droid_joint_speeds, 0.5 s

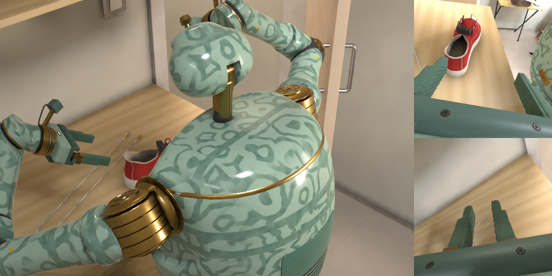R joints 82 66 -33 137 -155 123 38, 455 -294 342, 82 1 -58, -22 -92 -33, 25. L joints 65 36 -47 103 -92 94 -79, 424 50 194, -29 -82 -50, -94 33 0, 96. Torso joints 328. Base. Camera -557 746 1041, 55 -61 -57, -75 -66 -1

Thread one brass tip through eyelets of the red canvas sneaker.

[0.42, -0.39, -1.06, -0.80, 0.11, 0.01, 0.68, 0.86, 0.23, -0.54, -0.47, -0.66, -0.36, -0.01, -0.24, 0.13, -0.004, 0.000, 0.000, 0.000]
